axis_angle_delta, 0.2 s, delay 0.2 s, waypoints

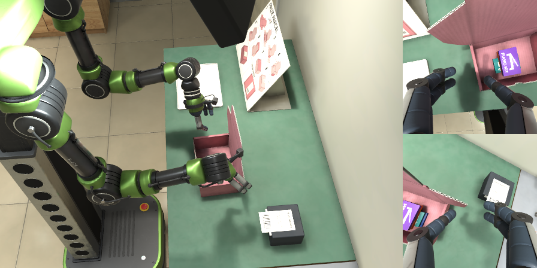R 581 -171 194, 52 4 -85, 44 -87 23, 50, tips 0 -34 146, 12 33 146, -12 33 147. L 488 122 164, 32 5 -95, -24 -96 -13, 51, tips 0 34 145, 12 -33 146, -12 -33 146. Base. Camera 448 -878 1434, 1 59 -80, 100 -6 -3

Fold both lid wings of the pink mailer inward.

right position: 1.1 1.1 -0.2; rotation: -0.37 -0.13 0.92 25.2; gripper: 5.0; thumb: 0.0 0.0 0.0; index: 0.0 0.1 0.0; middle: 0.0 -0.1 0.0
left position: 7.8 4.9 3.0; rotation: 0.28 -0.40 -0.87 33.1; gripper: 5.1; thumb: 0.0 0.1 0.0; index: 0.0 -0.1 0.0; middle: 0.0 -0.1 0.0
base: 0.0 0.0 0.0
